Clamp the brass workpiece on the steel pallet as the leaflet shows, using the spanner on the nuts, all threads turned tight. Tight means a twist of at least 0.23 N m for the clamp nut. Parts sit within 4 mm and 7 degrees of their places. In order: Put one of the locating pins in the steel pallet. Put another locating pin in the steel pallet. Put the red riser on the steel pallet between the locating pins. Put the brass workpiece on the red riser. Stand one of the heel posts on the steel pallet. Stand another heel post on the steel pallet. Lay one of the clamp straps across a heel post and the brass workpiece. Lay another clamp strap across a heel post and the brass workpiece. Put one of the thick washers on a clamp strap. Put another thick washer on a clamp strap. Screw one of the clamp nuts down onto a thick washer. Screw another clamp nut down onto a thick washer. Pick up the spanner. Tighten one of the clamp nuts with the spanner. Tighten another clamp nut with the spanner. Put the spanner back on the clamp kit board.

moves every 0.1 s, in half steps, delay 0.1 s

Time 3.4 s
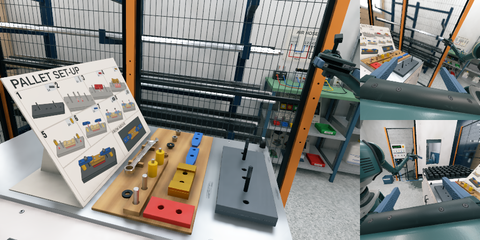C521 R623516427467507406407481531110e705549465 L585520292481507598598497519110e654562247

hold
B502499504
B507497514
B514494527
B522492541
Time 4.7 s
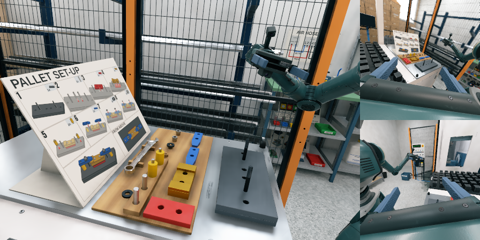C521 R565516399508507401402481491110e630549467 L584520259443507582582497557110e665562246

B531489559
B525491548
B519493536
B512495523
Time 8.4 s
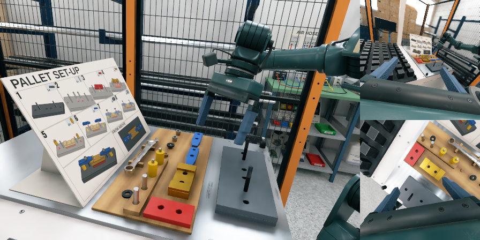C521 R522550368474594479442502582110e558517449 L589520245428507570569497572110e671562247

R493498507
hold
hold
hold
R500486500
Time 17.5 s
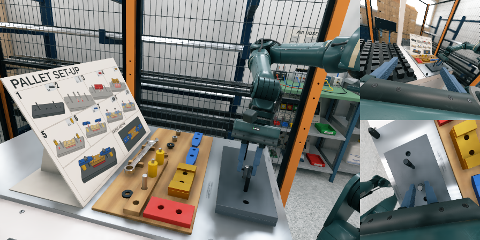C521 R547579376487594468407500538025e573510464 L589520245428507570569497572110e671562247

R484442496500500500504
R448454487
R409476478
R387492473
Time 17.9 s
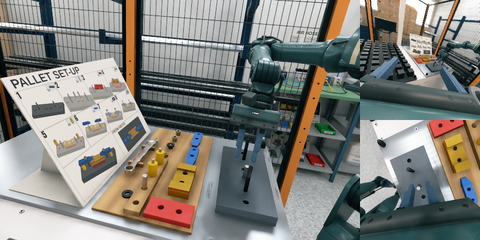C521 R539569374486594468407499538029e570513461 L589520245428507569569497572110e671562247

R385498472
R386498471
R387500473
R385500472
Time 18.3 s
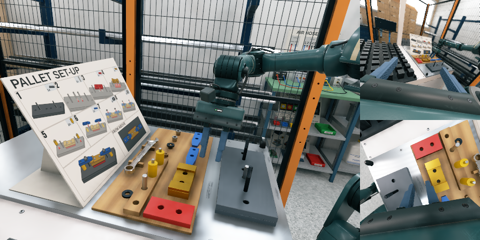C521 R518568368487594468407500538029e562521452 L589520245428507569569497572110e671562247

R386500474
R396502475
R408506479
R432510485
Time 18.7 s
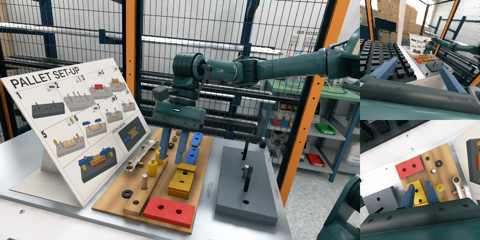C521 R495568363488594467407501538029e552526436 L589520245428507569569497572110e671562247

R457512491
R476512496
R487510498501500502500
hold
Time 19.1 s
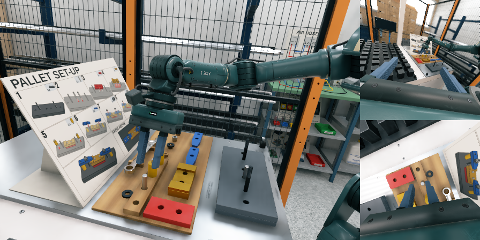C521 R484570360487594467407501538029e548527427 L589520245428507569569497572110e671562247

hold
hold
R498512501
R498524501503500501500
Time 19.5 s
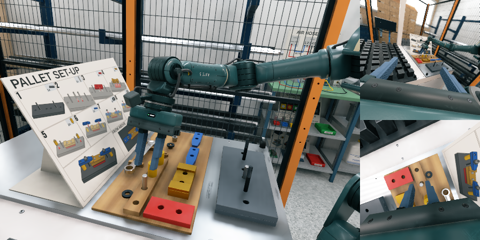C521 R484571360487594468407500538029e548527426 L589520245428507570569497572110e671562247

R498534501
R497534499
R498534501
R500528500
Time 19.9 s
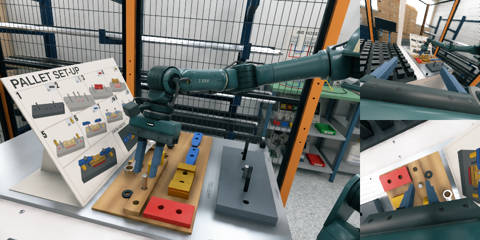C521 R483577360487594469407499538029e548529425 L589520245428507570569497572110e671562247

R500520500
R500512500
hold
hold
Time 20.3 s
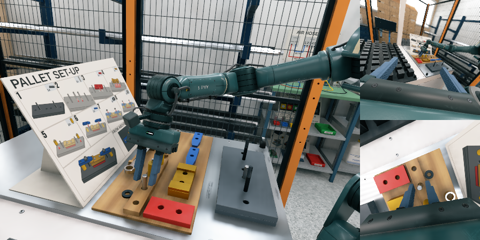C521 R483582360487594469407499538029e549531425 L589520245428507570569497572110e671562247

R500500500500502500478
hold
hold
hold
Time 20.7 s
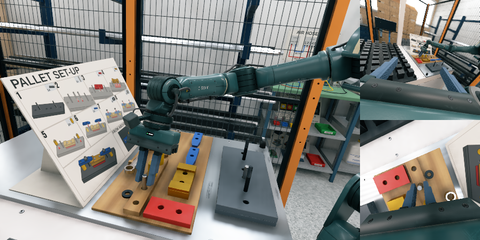C521 R483582360487594469408499538015e549531425 L589520245428507570569497572110e671562247

hold
hold
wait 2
R498484501
R501468502
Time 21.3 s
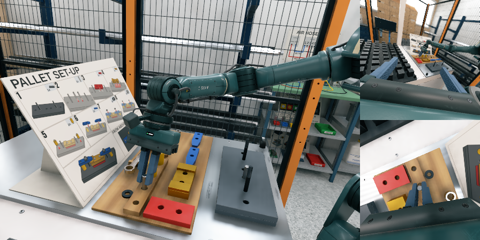C521 R483582360487594469408499538011e549531425 L589520245428507570569497572110e671562247

R518452506
R540448515
R571464527
R598484538
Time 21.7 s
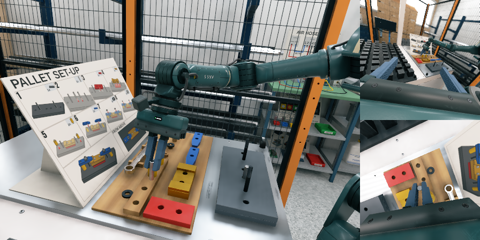C521 R491571364486594469408499538011e551527434 L589520245428507570569497572110e671562247

R610496543
R616500544
R615502542500498496500
R613500543
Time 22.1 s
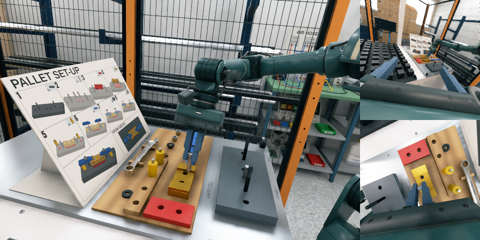C521 R512571372486594469408498538011e560523449 L589520245428507570570497572110e671562247

R613500543
R612500542
R606504539499500498500
R594506534
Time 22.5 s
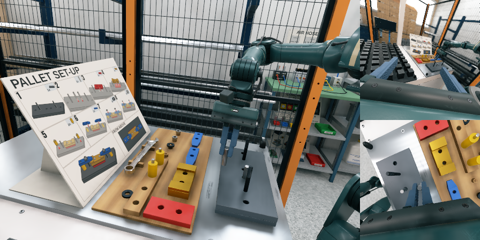C521 R536571381487594469407499538011e573510463 L589520245428507570570497572110e671562247

R568510527
R543512516
R521514508
R508512502
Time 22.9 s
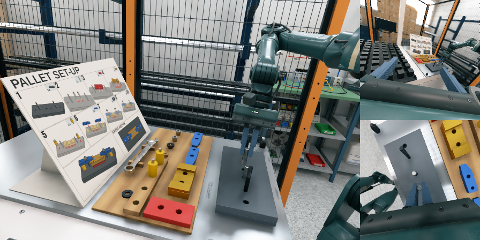C521 R549573386487594469407500538011e582497469 L589520245428507570569497572110e671562247

hold
hold
hold
R501502502
R501506502
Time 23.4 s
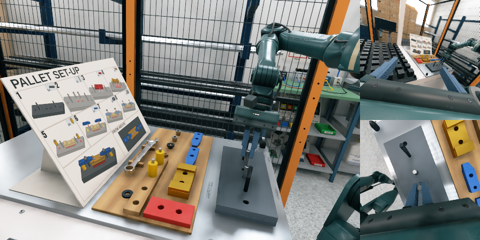C521 R549574386487594469407500538011e582497469 L589520245428507570569497572110e671562247

R500510500
R500510500
R500510500
R500510500
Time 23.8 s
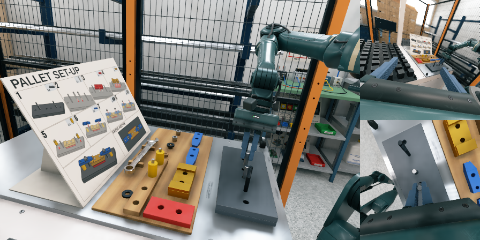C521 R549576386487594469407500538011e581498469 L589520245428507570569497572110e671562247

R500510500
R500508500
R500510500
R500510500
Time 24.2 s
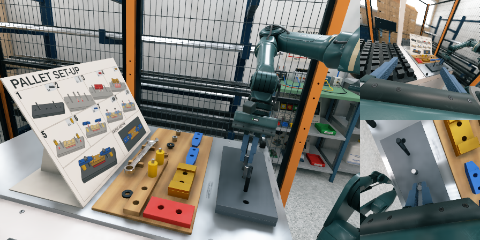C521 R549578386487594469407500538011e581499468 L589520245428507570569497572110e671562247

R500510500
R500508500
R500506500
hold
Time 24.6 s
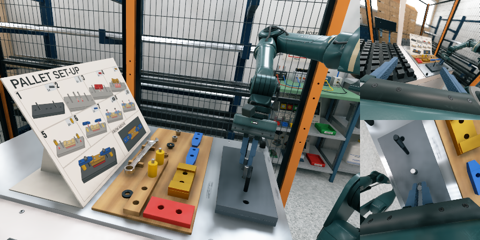C521 R549580386487594469407500538011e580500468 L589520245428507570569497572110e671562247

hold
hold
R500500500501500502513
hold
hold
